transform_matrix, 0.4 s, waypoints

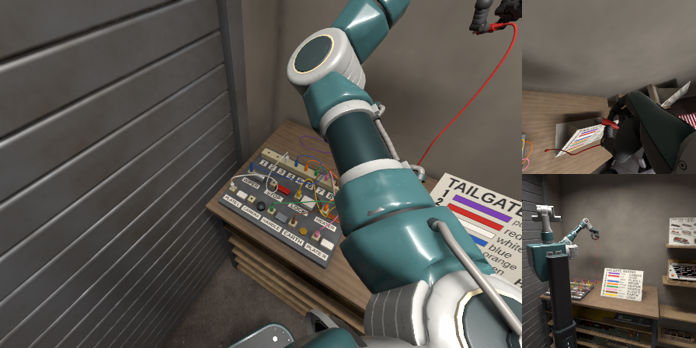R 361 -616 1420, -28 5 -96, -15 -99 -1, 0, tips 18 36 106, 19 57 107, 6 45 63, -10 43 55, -22 42 51. Base. Head -25 52. Camera 122 -37 1592, 56 -26 -79, -42 -91 0
matrix: 0.948 -0.148 -0.283 0.361 -0.139 -0.989 0.051 -0.616 -0.288 -0.009 -0.958 1.420; gripper: 0.000; thumb: 0.018 0.036 0.106; index: 0.019 0.057 0.107; middle: 0.006 0.045 0.063; ring: -0.010 0.043 0.055; little: -0.022 0.042 0.051
base: 0.000 0.000 0.000
head: -0.437 0.906

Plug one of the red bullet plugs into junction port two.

matrix: 0.889 0.164 -0.427 0.429 0.148 -0.986 -0.071 -0.638 -0.433 0.000 -0.901 1.405; thumb: 0.020 0.052 0.096; index: 0.022 0.041 0.098
head: -0.436 0.906
